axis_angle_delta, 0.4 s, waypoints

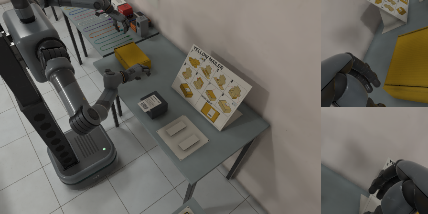R 464 -225 164, 57 9 -82, 82 -2 57, 33, tips 17 22 124, 26 71 125, 6 71 124, -15 71 121. L 579 222 153, 8 -10 -99, -62 77 -13, 30, tips 17 -24 124, 26 -70 125, 6 -70 125, -15 -70 121. Base. Camera -12 -1083 1125, 35 50 -79, 83 -56 1

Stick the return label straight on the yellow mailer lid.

right position: -7.2 -8.3 -0.9; rotation: -0.34 -0.94 -0.08 8.2; gripper: 3.2; thumb: 0.0 0.1 0.0; index: 0.0 0.1 0.0; middle: 0.0 0.0 0.0; ring: 0.0 -0.1 0.0
left position: 0.0 0.0 0.0; rotation: 0.95 0.04 0.32 0.1; thumb: 0.0 0.0 0.0; index: 0.0 0.0 0.0; middle: 0.0 0.0 0.0; ring: 0.0 0.0 0.0
